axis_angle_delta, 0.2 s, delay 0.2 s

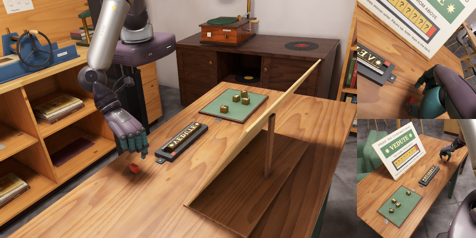R 436 -426 61, 0 0 -100, 100 -3 0, 22, tips 15 21 124, 15 73 125, 6 43 73, -10 40 65, -21 39 59. Base. Camera 973 -860 528, -57 67 -48, 79 61 -9

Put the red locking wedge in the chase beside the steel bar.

position: -0.2 -1.8 -0.1; rotation: 0.96 -0.28 -0.03 0.3; gripper: 1.7; thumb: 0.0 0.4 0.0; index: 0.0 -0.6 0.0; middle: 0.0 0.0 0.0; ring: 0.0 0.0 0.0; little: 0.0 0.0 0.0
